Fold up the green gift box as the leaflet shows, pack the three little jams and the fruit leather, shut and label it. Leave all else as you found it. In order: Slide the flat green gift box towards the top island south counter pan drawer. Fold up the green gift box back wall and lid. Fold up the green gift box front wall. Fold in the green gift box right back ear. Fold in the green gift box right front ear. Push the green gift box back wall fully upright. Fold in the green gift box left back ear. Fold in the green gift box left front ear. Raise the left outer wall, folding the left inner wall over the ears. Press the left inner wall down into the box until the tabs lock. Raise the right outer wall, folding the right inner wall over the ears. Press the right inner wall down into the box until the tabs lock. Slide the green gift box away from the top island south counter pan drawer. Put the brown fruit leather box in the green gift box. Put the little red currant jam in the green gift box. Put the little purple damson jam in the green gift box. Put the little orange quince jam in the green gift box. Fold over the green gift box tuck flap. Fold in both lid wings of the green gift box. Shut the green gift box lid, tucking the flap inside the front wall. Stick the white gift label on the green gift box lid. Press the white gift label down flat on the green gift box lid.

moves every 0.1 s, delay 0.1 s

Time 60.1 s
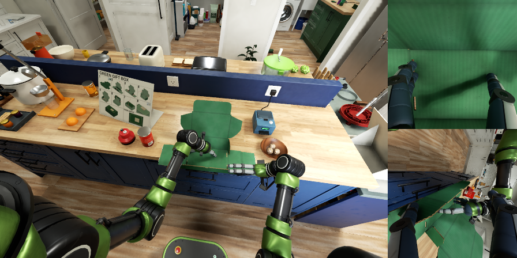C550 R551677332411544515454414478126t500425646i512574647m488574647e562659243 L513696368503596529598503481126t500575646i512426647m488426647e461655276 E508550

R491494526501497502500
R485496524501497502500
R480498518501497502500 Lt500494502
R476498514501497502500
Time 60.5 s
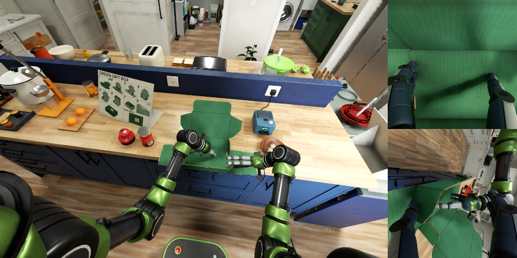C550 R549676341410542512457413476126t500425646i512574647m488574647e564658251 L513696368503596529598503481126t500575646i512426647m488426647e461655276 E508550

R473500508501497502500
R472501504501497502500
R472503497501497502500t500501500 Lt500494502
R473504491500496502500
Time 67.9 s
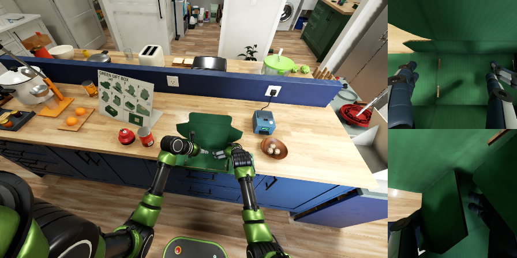C550 R537695373448570549427493432060t500461646i512537646m488538647e558659248 L499680363506586551598504482126t500575646i512426647m488427647e454659261 E508550

L482465502518517511500
L482477510523523515500
L482481513526527517500
Ri500502501 L481482513526529517500
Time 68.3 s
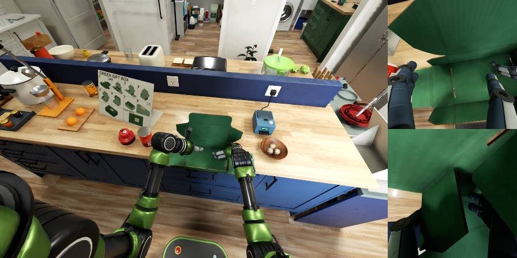C550 R537695373448570548427493432059t500461646i512537646m488538647e558659248 L493667365508575566592521466126t500575646i512426647m488427647e452659259 E508550

L480483511526530517500
Ri500503502 L479484510525530517500
L479484509525531518500
L479484508524532517500
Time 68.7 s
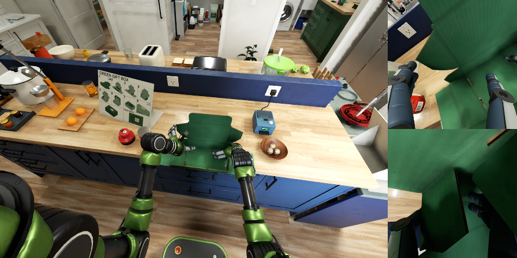C550 R537695373448570548427493432059t500461646i512537647m488538647e558659248 L486661369521555581569551448126t500575646i512426647m488427647e451659257 E508550

L478486506523532517500
R500508498 L478487504522533517500
L479489502522533517500
Ri500504501 L481490500522534516500
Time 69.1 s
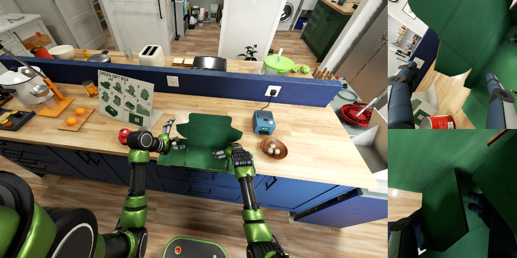C550 R537695373447570548427493432059t500461646i512537647m488538647e558659248 L479656371543539581535576445126t500575646i512426647m488427647e450659258 E508550

L483492499521534516500
L485493497520535516500
Rt500500499 L486494495519535515500
Ri500504501 L488496494519536515500
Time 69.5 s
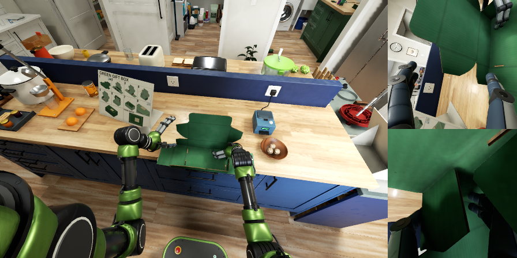C550 R537695373448570548427493432059t500462646i512538647m488538647e558659248 L474653371566531568499591459126t500575646i512426647m488427647e448659263 E508550

L490499493519536514500
Rt500500501 L492505496518537514500
L492511500517537514500
Rt500500501 L492517505517538513500
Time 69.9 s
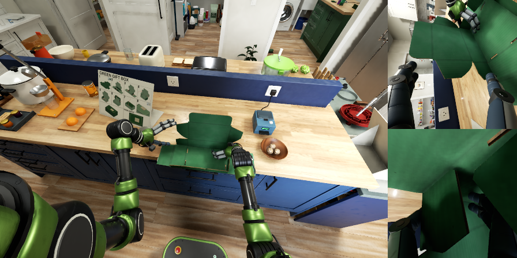C550 R537695373448570548427493432060t500461645i512538646m488538647e558659248 L471654368585532542471595486126t500575646i512426647m488427647e445657270 E508550

L492522508517538513500
Ri500504501 L492525511516538512500
L494527514516538512500
L496526520516536509500
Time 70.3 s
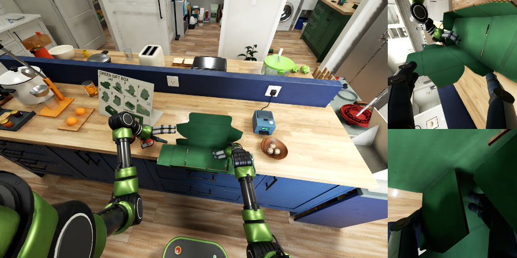C550 R537695373448570548427493432060t500461646i512538646m488538647e558659248 L469661371591540509459589520126t500575646i512426647m488427647e442654281 E508550

L501525525517534506500
L509525526516528502500
Rt500501499 L518525523515522500500
L526523513510514499500
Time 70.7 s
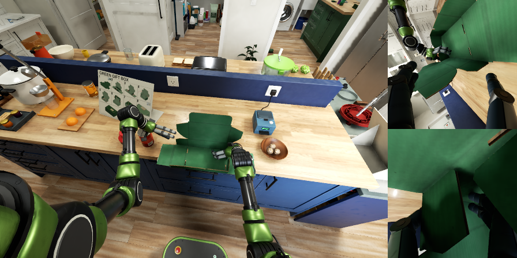C550 R537695373448570548427493432060t500461646i512538646m488538647e558659247 L469670378587546482467580550126t500575646i512426647m488427647e441647294 E508550

Ri500504502 L531520503506508499500
L534517495502504500500
L534515491
Ri500505502 L524510492500501500500
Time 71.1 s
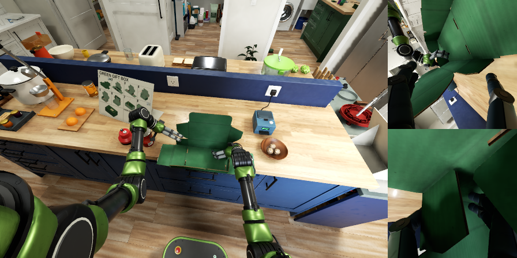C550 R537695373448570548427493432059t500461645i512538646m488538647e558659247 L479677380585547476474577559126t500575646i512426647m488427647e444646297 E508550

hold
Rt500500501
hold
hold
L499499490499498500500
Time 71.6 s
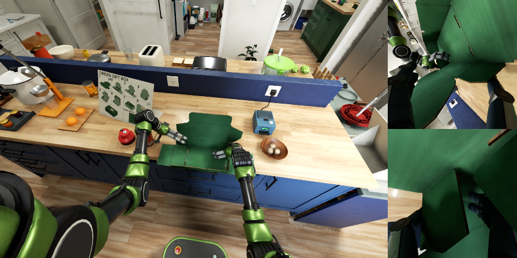C550 R537695373448570548427493432060t500461646i512538647m488538647e558659248 L484679378585547476474577559126t500575646i512426647m488427647e447647295 E508550

L497499480498497499500
Ri500505501 L498499472497495499500
L501499470496494498500
L507500471495493498500
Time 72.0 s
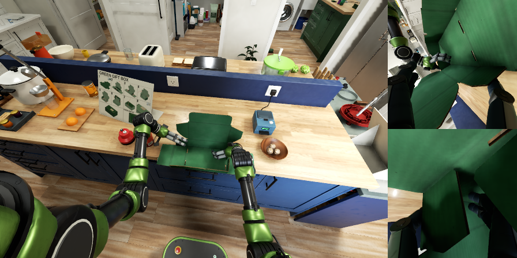C550 R537695373448570548427493432060t500461646i512538647m488538647e558659247 L483679373586546478473578557126t500575646i512426647m488427647e446650290 E508550

L514501474495493498500t500499500
L522501479495492498500
L527502484495492498500
Ri500503501 L531502490495492498500t500499500
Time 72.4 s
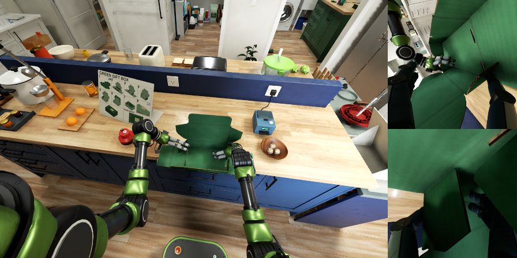C550 R537695373448570548427493432061t500461646i512539647m488538647e558659248 L488679365589543483470581550126t500576645i512426647m488427647e448654280 E508550

L533501497495492497500
Ri500502501 L533500504495492497500
L532499511495492497500
Ri500501501 L529498518495492497500
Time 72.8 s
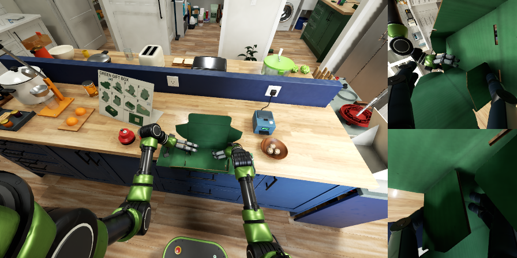C550 R537695373448570548427492432061t500461646i512540646m488538647e558659248 L498679364591540490468584543126t500576645i512426647m488427647e450655277 E508550

L524498522495492498500
Rt500500499i500500502 L516498518
hold
Ri500499502 L503499503500499499500t500499501
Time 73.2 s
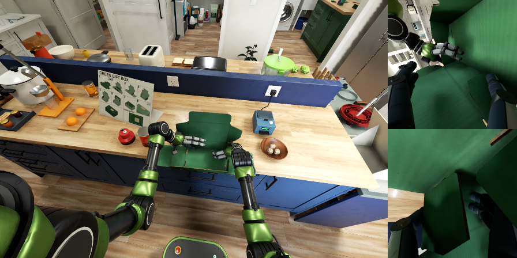C550 R537695373448570548427492432061t500461646i512540646m488538647e558659248 L506679370593538495466587535126t500575645i512426647m488427647e453654281 E508550

hold
Ri500499501
L500500501
Ri500499501
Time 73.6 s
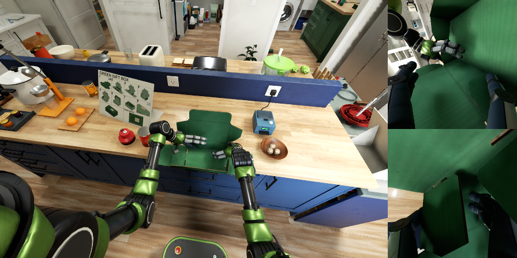C550 R537695373447570548427492432061t500460645i512539647m488538647e558659248 L507679371593537496466588534126t500575646i512426647m488427647e453654282 E508550

hold
Ri500498501
Rt500501501 L498500498501501500500
L491500489503504501500
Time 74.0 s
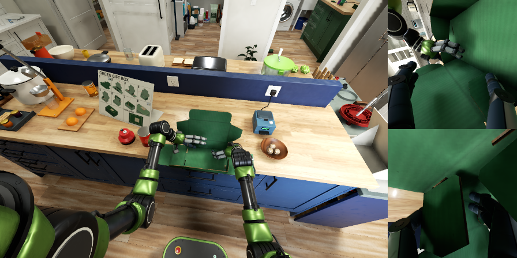C550 R537695373447570548427492432061t500460645i512539647m488538647e558659248 L507679371593537496466588534126t500575646i512426647m488427647e453654282 E508550

Rt500502501 L481501479504507502500t500500499
Rt500502500i500497501 L471501476506509502500
L464501480506510502500t500501499
Ri500496500 L461500490506510502500
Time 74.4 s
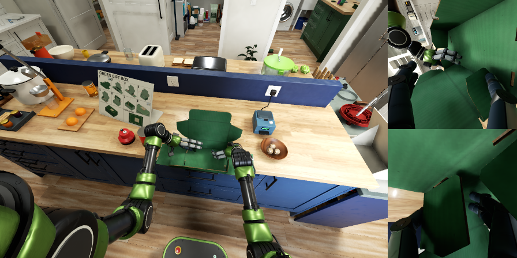C550 R537695373447570548427492432061t500461646i512540647m488538647e558659248 L500679365592539491467585541126t500574645i512426647m488427647e451655278 E508550

L460498498505510503500t500501500
Ri500496500 L457492496502505502500
Ri500495501 L454486486499499502500
L454484473496494502500
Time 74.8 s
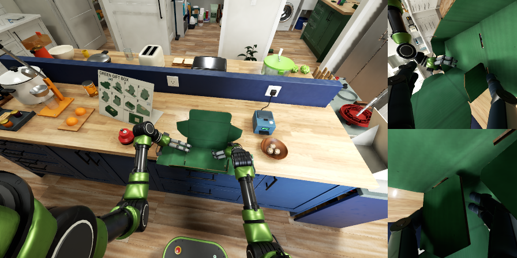C550 R537696373447570548427492432061t500461646i512540646m488538647e558659248 L486678363590542485469583547126t500575645i512426647m488427647e448655278 E508550

Ri500494501 L457484464495492502500
L464488456494491502500
Rt500500499 L474492451494491502500
Ri500494500 L491500447494491502500
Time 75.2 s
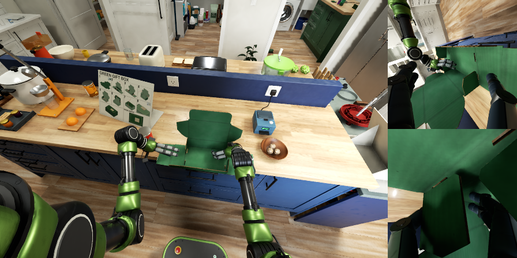C550 R537695373447570548427492432060t500461646i512539647m488538647e559659248 L472673351590543492463584539126t500575645i512426647m488427647e446657269 E508550

L506508449494492502500
Ri500494501 L519513463
Ri500494501 L524514481
Rt500501501 L525512498
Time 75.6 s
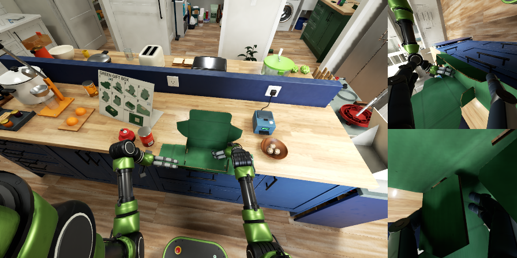C550 R537696373447570548427492432061t500461645i512539646m488538647e559659248 L474676336589545497458585531126t500575645i512426647m488427647e449660253 E508550

Ri500493501 L523509508
L516502517500501499500
L511495523500502498500
L508491526500503498500
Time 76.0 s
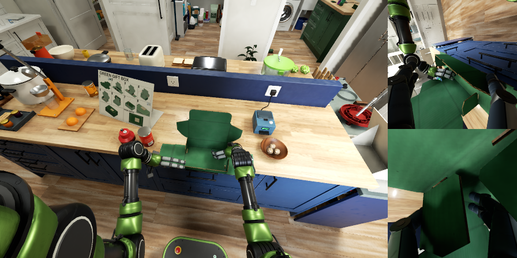C550 R537695373447570548427492432061t500461646i512539647m488538647e558659248 L481678339589544496459586531126t500575645i512426647m488427647e449660252 E508550

L511491525500503498500
L516492522500503498500
Ri500492500 L520494518500503498500
L524496513501503498500t500499501
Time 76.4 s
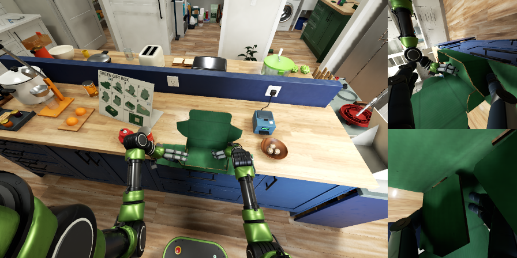C550 R537695373447570548427492432061t500461646i512539647m488538647e559659248 L485675347590542492462587532126t500576645i512426647m488427647e449659262 E508550

L527498507501503498500
Rt500501499 L529500501500503498500
L528502496500503498500
Ri500492500 L526503490500504497500
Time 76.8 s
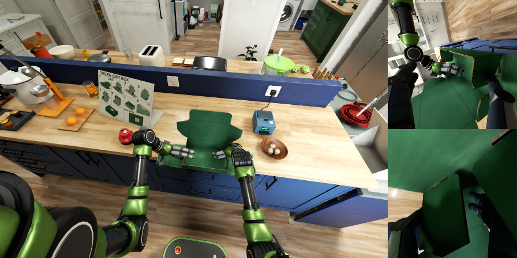C550 R537695373447570548427492432060t500461645i512539647m488538647e559659248 L494675349591540489465588534126t500576646i512426647m488427647e450658266 E508550

Rt500501500 L524505485500504497500t500498500
L519506479500504497500
Ri500491500 L514507477500503498500
L509505482
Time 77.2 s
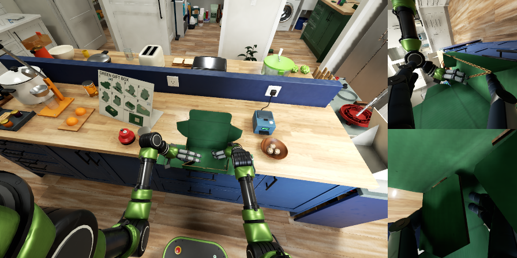C550 R537695373447570548427492432060t500461645i512539647m488538647e558659248 L501676344591538485469588535126t500575645i512426647m488427647e451659263 E508550

L505503490500501499500
hold
hold
Rt500501501
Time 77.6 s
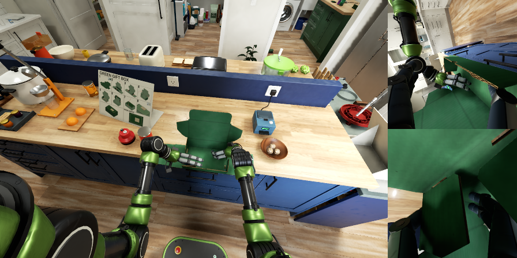C550 R537695373447570548427492432060t500461645i512539647m488538647e558659248 L503677341592537484471589536126t500574645i512426647m488427647e451659259 E508550

Lt500500501
L500500499
Rt500501500
Ri500490500
Lt500501500
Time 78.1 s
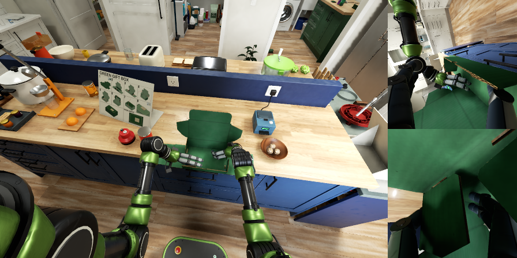C550 R537695373447570548427492432060t500461646i512539647m488538647e558659248 L503677341592537484471589536126t500575646i512426647m488427647e451659259 E508550

L501500499t500501499
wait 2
L494496511500498501500t500492500i500509500m500509500
Rt500501499 L487492522500497502500t500488500i500512500m500512500
L477491526500496503500t500489500i500511500m500511500
Ri500489499 L470493522500495503500t500489500i500511500m500511500
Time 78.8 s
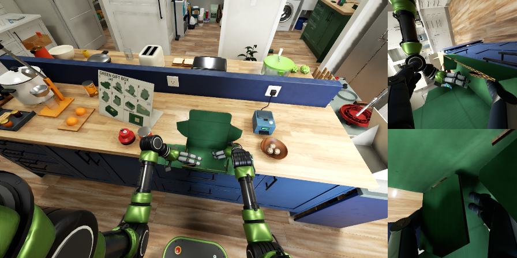C550 R537695373447570548427492432060t500461646i512539647m488538647e558659248 L501676344592537486469588535117t500568646i512434647m488435647e450659262 E508550

L465495513498493502500t500489500i500511500m500511500
L464497504495490499500t500489500i500511500m500511500
Ri500489500 L466497501489483494500t500489500i500511500m500511500
L469497502483475488500t500489500i500511500m500511500
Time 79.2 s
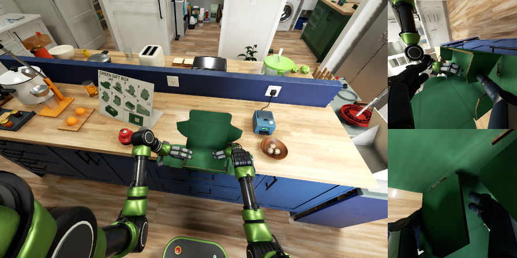C550 R537696373447570548427492432060t500461645i512538646m488538647e559659248 L490674349592539492465589531090t500555646i512447647m488448647e449658265 E508550

Rt500501501 L472497503478471484500t500489500i500511500m500512500
L473498503476469482500t500489500i500511500m500512500
L474499502475469482500t500493500i500505500m500500499
Rt500501500 L473500502474470482500t500493499i500506499m500505499
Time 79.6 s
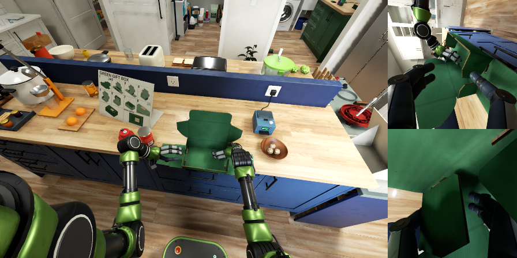C550 R537696373447570548427492432060t500461646i512538646m488538647e559659248 L480673351596524514476597500063t500541646i512460647m488461647e448659260 E508550

L473501501473471481500t500497500i500503500m500504500
L472503499473471481500t500493499i500505499m500506500
L471506497473472481500t500485496i500512498m500512498
L470507495472472480500t500497500i500502500m500502500
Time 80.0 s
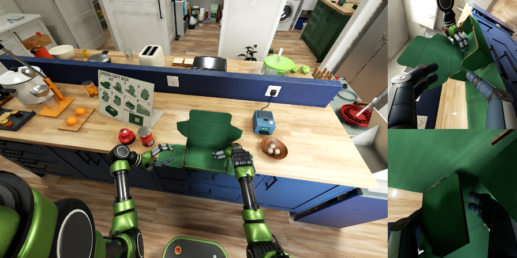C550 R537696373447570548427492432060t500461646i512539646m488538647e559659248 L470673352590512542503594466052t500535646i512465646m488466646e448660254 E508550

L471509493472473480500t500504501m500498501
L472511493471474479500
Ri500488500 L474513493471475479500
L477515493471476478500
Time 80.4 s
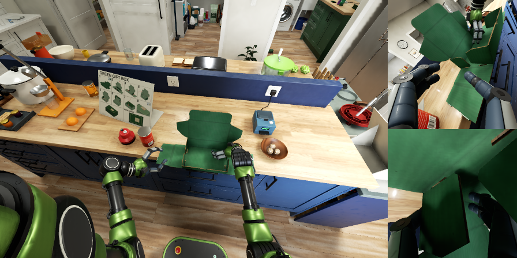C550 R537695373447570548427492432060t500461646i512538646m488538647e559659248 L460676350575510565538574445047t500532645i512468646m488468647e451660247 E508550

L479520493471476477500i500499500
L482526493471477476500
L484531493471478475500
L487535493472480475500
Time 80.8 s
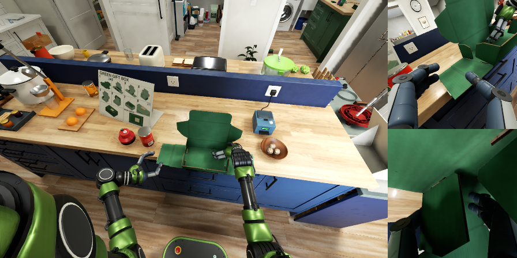C550 R537695373447570548427492432060t500461646i512538647m488538647e559659248 L452682348558517580570539441049t500534645i512467646m488467647e454659242 E508550

L492539494480481478500
L496542496490482483500
L500541500499481489500
L502536505504480493500
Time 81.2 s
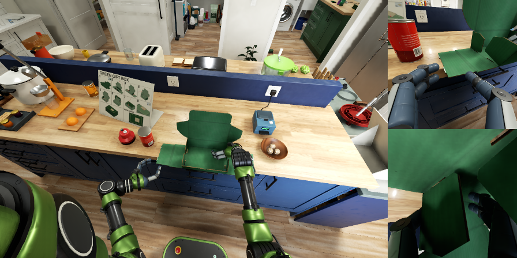C550 R537695373447570548427492432060t500461646i512538647m488538647e559659248 L448695347545524586588504453050t500534645i512467646m488467647e457659240 E508550

Rt500501499 L504525511505480497500
L504515516503481499500
L505507519501483500500
L504503520500485500500
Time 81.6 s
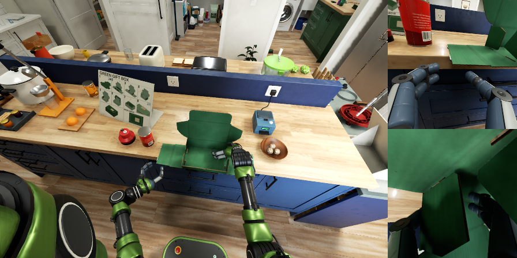C550 R537695373447570548427492432060t500461645i512538647m488538647e559659248 L448705350525517595597500475050t500534645i512467646m488467647e458658235 E508550

L504501514500490500500
L502500508
Rt500500501i500489500
hold
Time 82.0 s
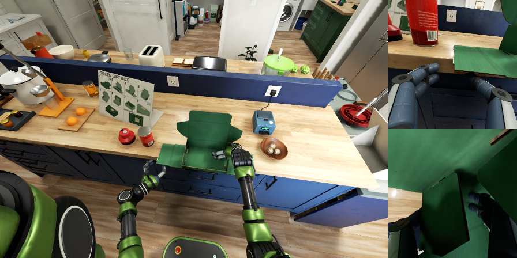C550 R537695373447570548427492432060t500461645i512538647m488538647e559659248 L449706355512517598599500488050t500534645i512467646m488467647e457658233 E508550

hold
Rt500501500
Ri500489499
L501499501
hold
Rt500501500
L500500501
hold
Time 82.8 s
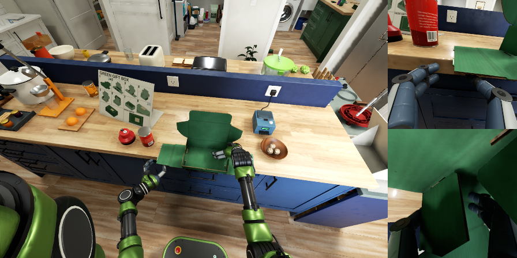C550 R537695373447570548427492432060t500461646i512538647m488538647e559659248 L449705356512517598599500488050t500534645i512467646m488467647e457658233 E508550

hold
hold
R502508499 L500488502498503501500
R502510499i500490500 L500475503497506501500
R502511498 L500465504496511500500
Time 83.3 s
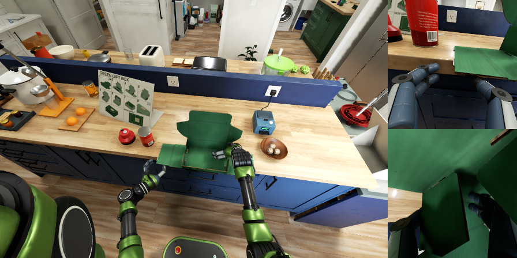C550 R537695373447570548427492432060t500461646i512538646m488538647e559659248 L449705356513518598599500487050t500534645i512467646m488467647e457658233 E508550

R502512498t500502500 L502464505496515498500
L505465505496518497500
L509466504496520496500
L514468504496518494500
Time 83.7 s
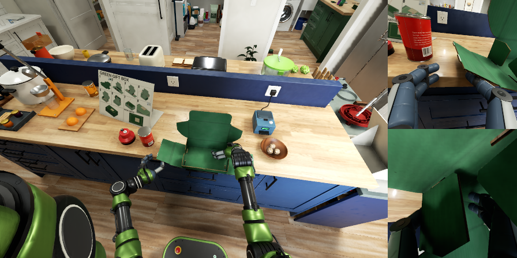C550 R537696373447570548427492432060t500461646i512538646m488538647e559659249 L450693357527522594596498472050t500534645i512467646m488467647e456659237 E508550

Rt500501500 L518470504497514493500
L522473505497511492500
L525475506498509491500t500501500
L528478506498506488500
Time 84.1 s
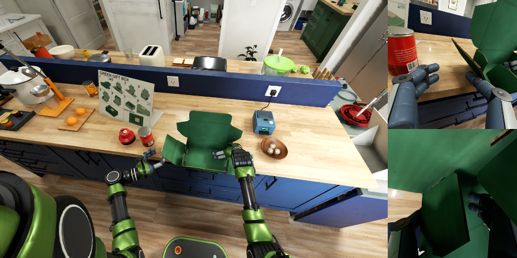C550 R537696373447570548427491432060t500461646i512538646m488538647e559659248 L455683358545522586589490456050t500534645i512467646m488467647e453660242 E508550

L530482505498503485500
L533486504498501483500
L536490503499499481500
L538494500499495481500
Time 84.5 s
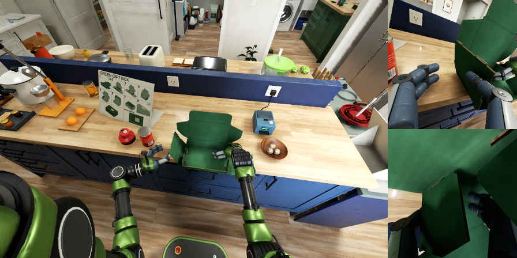C550 R537696373447570548427491432060t500461646i512538646m488538647e559659248 L465676360553517583584475452050t500534645i512467646m488467647e452660243 E508550

Ri500491500 L538497497499491482500
L539500494499488482500
L538502494499485483500
L535506495499482483500
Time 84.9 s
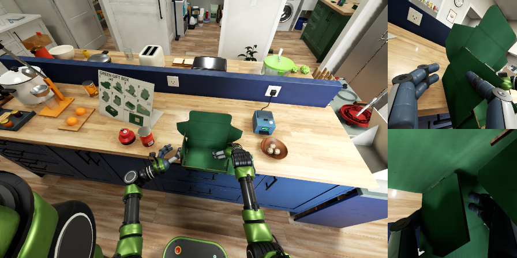C550 R537696373447570548427491432060t500461646i512538646m488538647e559659248 L477674360548506587580457459050t500534645i512467646m488467647e452659236 E508550

L530510496498480485500
L524515498498480490500
L519518501498482496500
L514518506499485501500
